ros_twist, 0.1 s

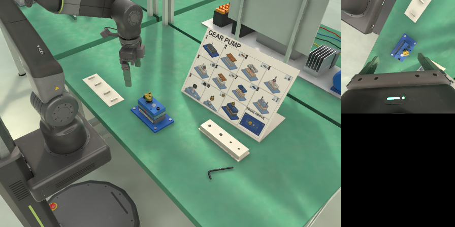R 340 -51 232, 0 0 -100, 77 64 0, 110. Base. Camera -110 -808 879, 46 55 -70, 78 -63 1

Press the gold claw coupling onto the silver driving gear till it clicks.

finished: true
